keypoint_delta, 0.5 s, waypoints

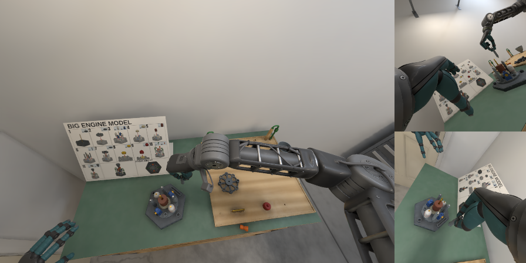R -60 518 204, 0 100 1, -97 0 23, 3, tips 15 32 124, 16 54 126, 7 44 64, -10 43 56. L -390 571 16, 34 64 68, -27 76 -58, 96, tips 15 12 123, 21 -106 124, 4 -106 125, -13 -107 122. Base. Camera 721, 0 78 62, 100 0 0

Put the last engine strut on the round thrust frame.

R436527416495499507503499494t501511496i502488496m500500500r500500500 L500500500 B500500500
